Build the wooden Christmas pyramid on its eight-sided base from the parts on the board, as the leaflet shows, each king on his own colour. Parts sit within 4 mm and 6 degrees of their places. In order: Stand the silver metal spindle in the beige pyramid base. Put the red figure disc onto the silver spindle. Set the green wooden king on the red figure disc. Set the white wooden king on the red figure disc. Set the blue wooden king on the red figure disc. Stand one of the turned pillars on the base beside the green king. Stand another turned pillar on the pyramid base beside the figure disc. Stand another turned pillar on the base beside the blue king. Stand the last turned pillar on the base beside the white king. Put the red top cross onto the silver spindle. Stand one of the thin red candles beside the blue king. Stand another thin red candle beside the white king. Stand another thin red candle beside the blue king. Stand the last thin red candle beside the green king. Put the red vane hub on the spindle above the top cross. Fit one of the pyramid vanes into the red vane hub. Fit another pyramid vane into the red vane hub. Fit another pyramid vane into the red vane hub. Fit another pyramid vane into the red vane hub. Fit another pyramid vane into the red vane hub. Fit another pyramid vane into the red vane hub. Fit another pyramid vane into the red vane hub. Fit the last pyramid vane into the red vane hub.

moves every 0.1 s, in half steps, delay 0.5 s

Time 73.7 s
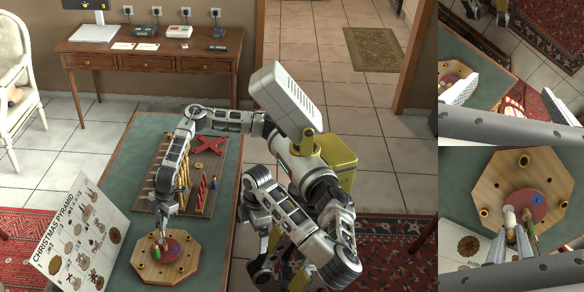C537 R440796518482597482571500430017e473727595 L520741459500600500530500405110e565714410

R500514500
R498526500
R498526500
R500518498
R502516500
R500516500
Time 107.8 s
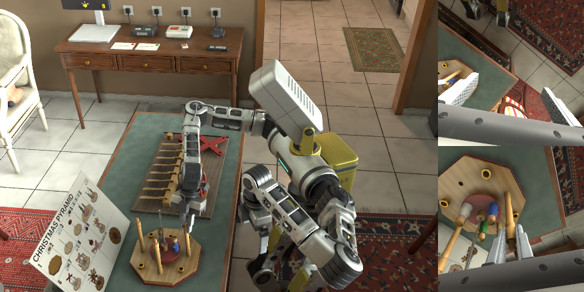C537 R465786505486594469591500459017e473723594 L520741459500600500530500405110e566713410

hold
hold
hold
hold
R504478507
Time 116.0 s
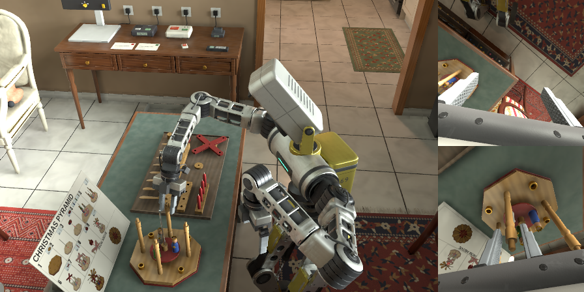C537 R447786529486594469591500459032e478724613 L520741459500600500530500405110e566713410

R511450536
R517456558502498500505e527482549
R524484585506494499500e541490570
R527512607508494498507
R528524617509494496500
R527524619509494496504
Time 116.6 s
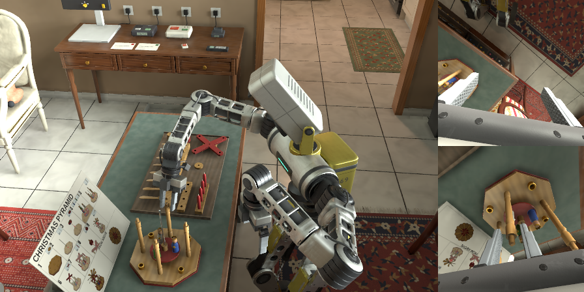C537 R447781531486594469591500459032e479723616 L520741459500600500530500405110e565713410

R529524619507494496500
R528526617507492496504
R528526617510492498500
R526524617510494498504
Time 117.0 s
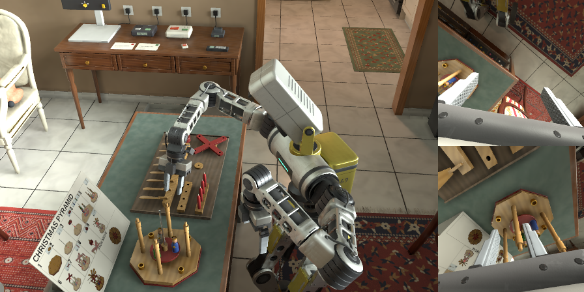C537 R452777548487595472592501461041e488722630 L520741459500600500530500405110e565713410

R528524617509494496500
R529524619510494498504
R527524619510494498500
R528524617510494498504e579524519
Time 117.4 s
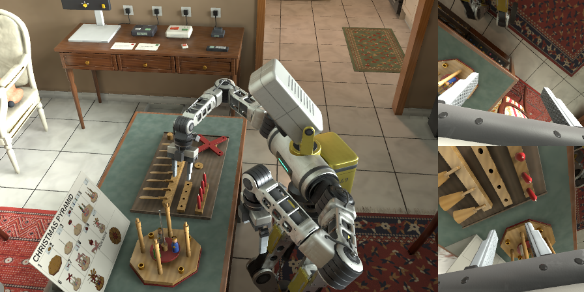C537 R459783574491597476594500466049e504728647 L520741459500600500530500405110e565713410

R528524617510494498500e574526514
R526524617510494498504e564518508
R528524617510494498500e561514505
R528524617508494498504
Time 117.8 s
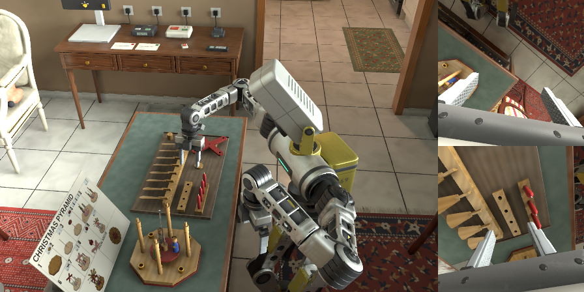C537 R465788600494598482596500471057e523733657 L520741459500600500530500405110e565713410

R528524617508494498500
R526524617510494498504
R526524617510494498500e529502499
R525526613510494499503e522506498
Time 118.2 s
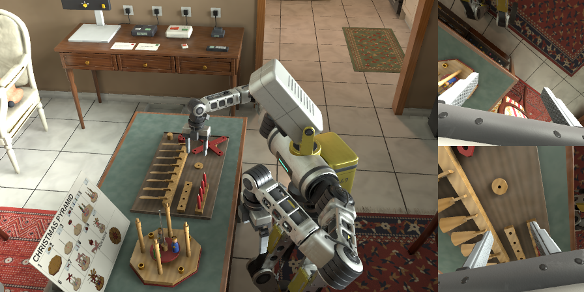C537 R471793626497599488597500475065e540738660 L520741459500600500530500405110e565713410

R521542598508494500500e512504499
R518558576506496499500e500502500
R509558543504496499500e492502500
R502548516e494502500
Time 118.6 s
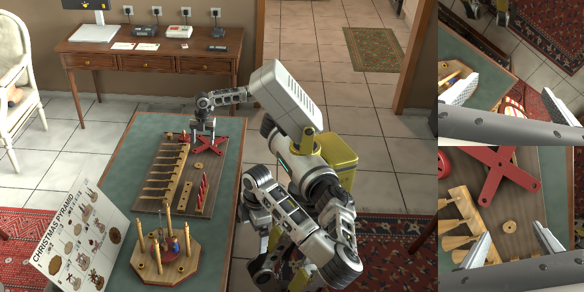C537 R477798652499600494598500480073e550739660 L520741459500600500530500405110e565713410

R499528502502500501500e492506500
R500510500e500502500
Re500500500
hold
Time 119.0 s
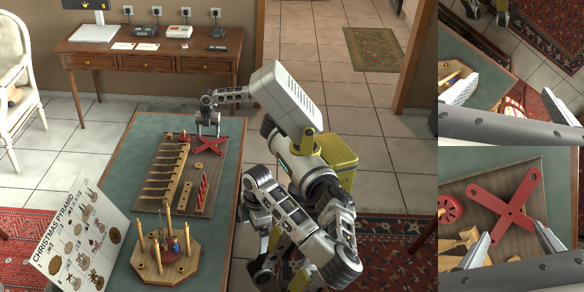C537 R483808674500600499599500484076e552740660 L520741459500600500530500405110e565714410

hold
R500514498
R500526498
R500530498
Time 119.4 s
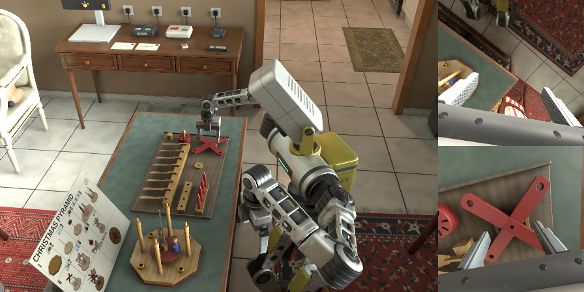C537 R483814676500600500599500485076e551741660 L520741459500600500530500405110e565713410

R500526500
R502514500
R502504500
hold
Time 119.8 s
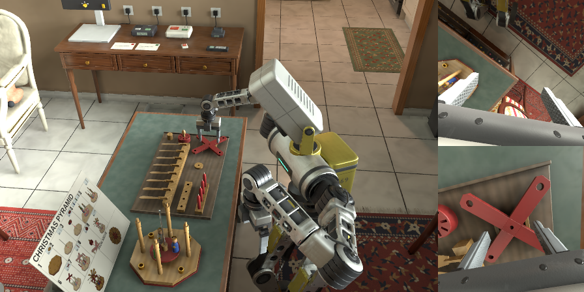C537 R483815676500600500599500485076e551741660 L520741459500600500530500405110e565713410

R500500502500500500460
R500500500500500500460
R500500500500500500460
R500500500500500500490
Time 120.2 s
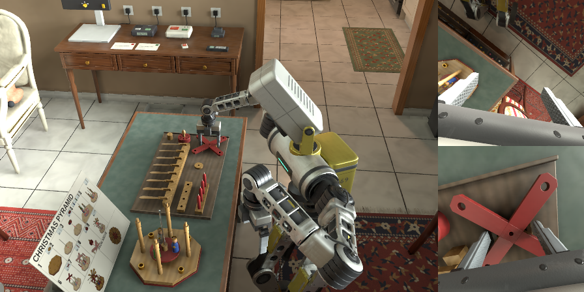C537 R483821675500600500599500485076e550741660 L520741459500600500530500405110e565713410

R500500500500500500490
R500500500500500500490
hold
hold
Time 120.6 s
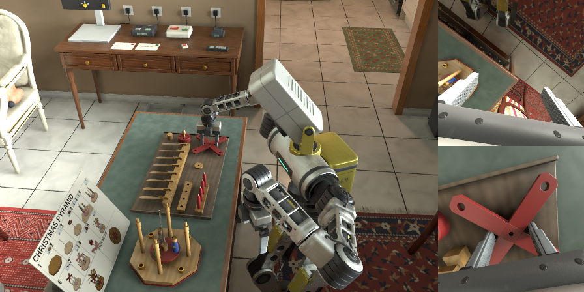C537 R483821675500600500599500485059e550741660 L520741459500600500530500405110e565713410

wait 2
R500476498
R498454490500502500500
R497448457500506500500
R496448419500510500500e518498499
R496452396500512498500e510500499
R494458388500514498500e498500500
R493460384498514500500e484500500
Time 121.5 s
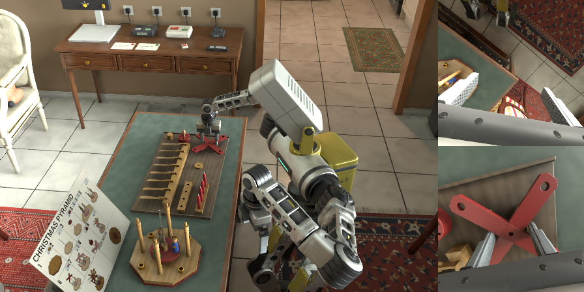C537 R483817675499600500599501484058e550741660 L520741459500600500530500405110e565713410

R492462382498514500500e471498501
R492460382498514499500e459496502
R494460382498514499500e444492500
R493460384500514500500e434488499
